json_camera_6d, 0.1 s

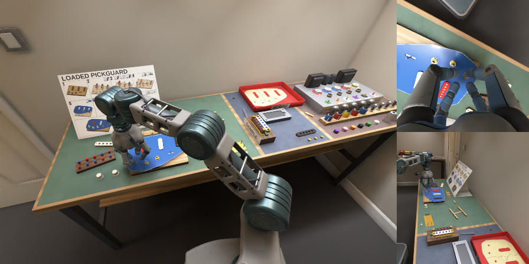R -251 98 685, 0 72 69, -100 -5 5, 28, tips 0 -23 157, 23 0 157, 0 24 157, -24 0 158. Base. Head -3 44. Camera 614, 0 -72 -69
{"arm": {"position": [-0.251, 0.098, 0.685], "rotation": [-0.073, 0.690, -0.720, -0.997, -0.049, 0.054], "gripper": 0.028, "thumb": [0.000, -0.023, 0.157], "index": [0.023, 0.000, 0.157], "middle": [0.000, 0.024, 0.157], "ring": [-0.024, 0.000, 0.158]}, "base": [0.000, 0.000, 0.000], "head": [-0.046, 0.767]}

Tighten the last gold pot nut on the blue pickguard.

{"arm": {"position": [-0.257, 0.099, 0.686], "rotation": [0.395, 0.636, -0.663, -0.918, 0.276, -0.283], "gripper": 0.028, "thumb": [0.000, -0.024, 0.157], "index": [0.023, 0.000, 0.157], "middle": [0.000, 0.023, 0.157], "ring": [-0.024, 0.000, 0.157]}, "base": [0.000, 0.000, 0.000], "head": [-0.045, 0.768]}
